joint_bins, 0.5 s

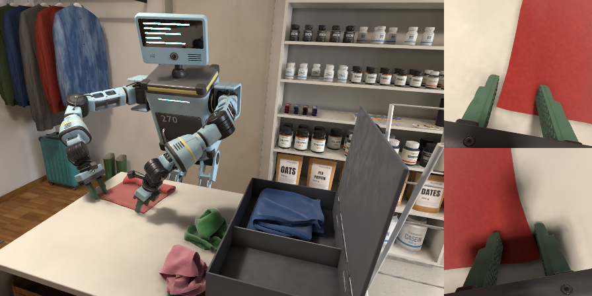R joints 109 37 -114 82 115 -47 129, 542 -165 817, -1 44 -90, 99 -12 -7, 38. L joints 110 16 -120 64 132 -52 113, 568 58 821, -12 -43 -89, -99 12 8, 44. Torso joints 440. Base. Camera 1453 667 1467, -90 -28 -35, -31 95 4

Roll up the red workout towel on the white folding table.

130 130 126 135 125 130 133 59 129 131 127 136 126 132 132 60 128 128 128 128
